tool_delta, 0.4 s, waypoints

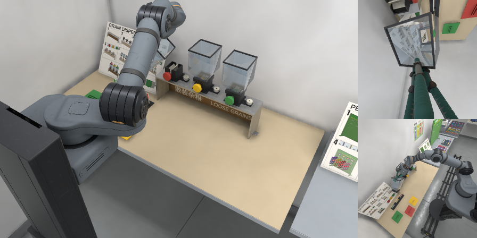R -127 751 1325, -35 66 66, -22 63 -74, 9. Base. Camera 1164, 0 69 72, 100 1 0

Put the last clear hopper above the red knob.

R532446519478549483492 B500500500
